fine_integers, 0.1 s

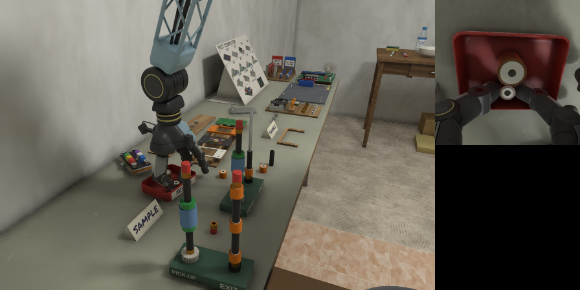R 701 279 30, 1 -5 -100, 3 -100 5, 19, tips 0 -22 176, 30 97 176, 0 20 179, -30 95 177. Camera 180 830 499, 51 -74 -43, -82 -57 0
70147,27922,2965,30875,502,76,1851,0,-2225,17580,3034,9725,17587,0,1957,17862,-3035,9470,17666

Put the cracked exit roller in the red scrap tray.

70157,27894,2933,30875,501,72,1915,0,-2319,17578,3034,9716,17594,0,2000,17810,-3034,9489,17604
